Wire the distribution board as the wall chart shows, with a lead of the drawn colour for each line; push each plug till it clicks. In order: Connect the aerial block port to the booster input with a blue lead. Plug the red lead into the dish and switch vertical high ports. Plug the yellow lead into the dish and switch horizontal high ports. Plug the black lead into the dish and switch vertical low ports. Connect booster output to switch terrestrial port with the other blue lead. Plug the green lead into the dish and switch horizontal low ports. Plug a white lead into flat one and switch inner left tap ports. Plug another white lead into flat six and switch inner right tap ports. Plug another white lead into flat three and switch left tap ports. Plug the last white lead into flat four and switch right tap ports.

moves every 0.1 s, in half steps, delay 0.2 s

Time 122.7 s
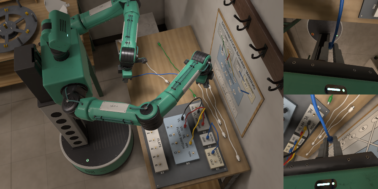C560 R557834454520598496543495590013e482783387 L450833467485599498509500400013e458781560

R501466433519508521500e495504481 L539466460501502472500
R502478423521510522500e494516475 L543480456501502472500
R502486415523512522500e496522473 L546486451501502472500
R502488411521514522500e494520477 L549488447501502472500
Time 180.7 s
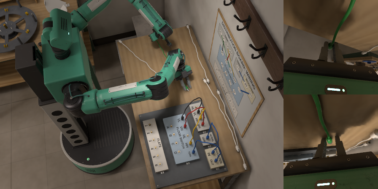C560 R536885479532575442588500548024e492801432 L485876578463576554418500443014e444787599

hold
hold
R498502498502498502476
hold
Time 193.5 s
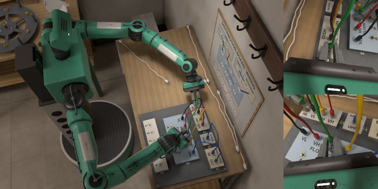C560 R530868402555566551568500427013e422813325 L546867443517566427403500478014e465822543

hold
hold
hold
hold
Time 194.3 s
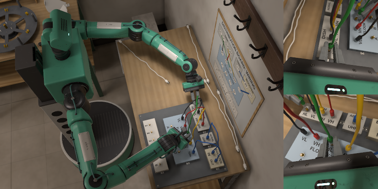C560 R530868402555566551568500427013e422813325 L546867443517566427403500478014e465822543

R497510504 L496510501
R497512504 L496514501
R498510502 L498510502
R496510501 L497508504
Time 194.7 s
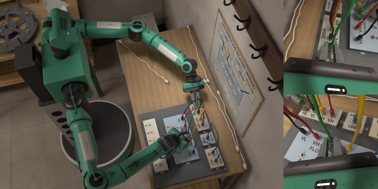C560 R530870402555566551568500427013e423811325 L546868443517566427403500478014e464822543

R498508502 L495508503
R498508502
hold
hold
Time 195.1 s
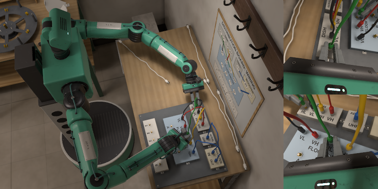C560 R530872402556565551568500427013e424811325 L546870443517565426403500477014e464824543

hold
hold
hold
hold
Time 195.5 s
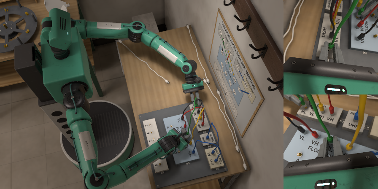C560 R530872402556565552568500427013e424811325 L546870443517565426403500477014e464824543

hold
hold
L498510502
L498514502
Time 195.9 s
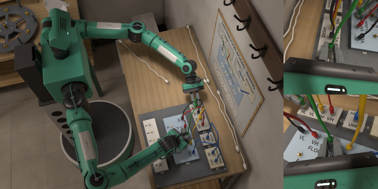C560 R530872402556565552568500427013e424811325 L546870443517565426403500477014e464824543

R498510502 L497516504
R498514502 L497522504502500500500
R498518502 L498526502
R498522502 L498528502
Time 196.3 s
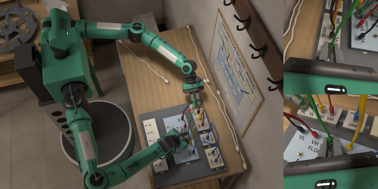C560 R530872402556565551568500426013e424811325 L546871443517565426403500477014e464825542

R498526502
R498530502 L498520502
L498510502
R498520502 L496502501
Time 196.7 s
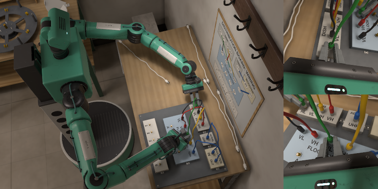C560 R530873402557564552568499426013e424811325 L546872444518564425403501477014e464826542

R498512502 L496500501
R498502502
R498500502 L496498501
hold
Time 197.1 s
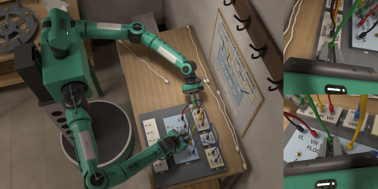C560 R530873402557564552568500426013e424812325 L546872443518565426403500477014e464826542

hold
hold
hold
hold
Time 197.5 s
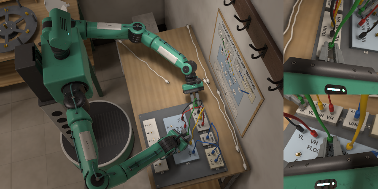C560 R530873402556565552568500427013e424812325 L546872443517565426403500477014e464825542

hold
hold
hold
R498504502
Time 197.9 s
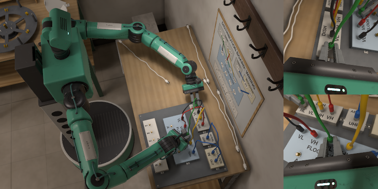C560 R530873402556565552568500427013e424812325 L546872443517566426403500477014e464825543

R498510502
R498514502
R498518502
R498522502
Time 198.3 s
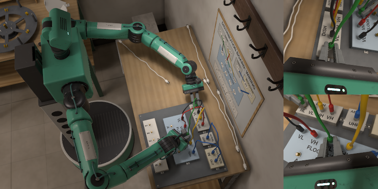C560 R530873402556565552568500427013e424812325 L546872443517566427403500477014e464825542

R498526502
R498528502
R498526502
R498514502
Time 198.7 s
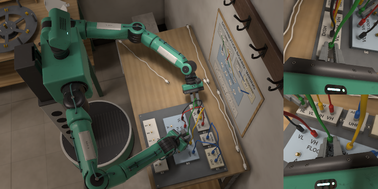C560 R530873402557563552568500427013e424812325 L546872443518565427403501477014e464825542

R498502502
R497500504
R497500504
hold
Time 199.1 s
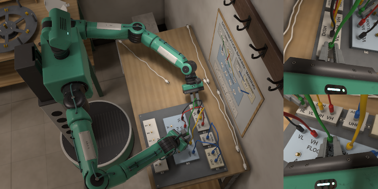C560 R530873402556565552568500426013e424812325 L546872443517565426403500477014e464825542

hold
hold
hold
hold
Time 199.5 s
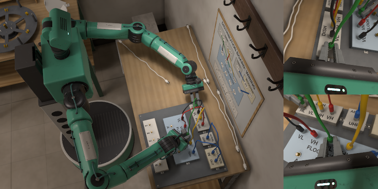C560 R530873402556565552568500426013e424812325 L546872443517565426403500477014e464825543

R498506502
R498512502
R498516502
R498522502
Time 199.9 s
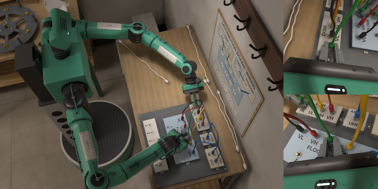C560 R530873402556565552568500427013e424812325 L546872443517566426403500477014e464825543

R498528502
R498532502
R498534502
R498530502
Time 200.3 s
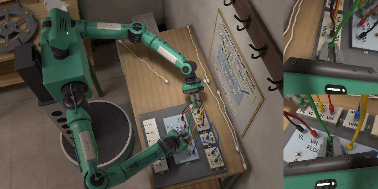C560 R530873402557563552568500426013e424812325 L546872443518565427403501477014e464825542

R498516502
R498500502
R498498502
hold
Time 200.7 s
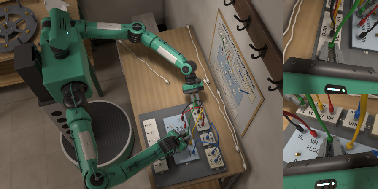C560 R530874402557563552568500426013e424812325 L546872443518565426403501477014e464825542

hold
hold
hold
hold
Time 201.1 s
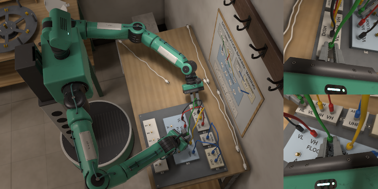C560 R530874402555565552568500427013e424812325 L546872443517565426403500477014e464825543

R498502502
R498506502
R498512502
R498516502
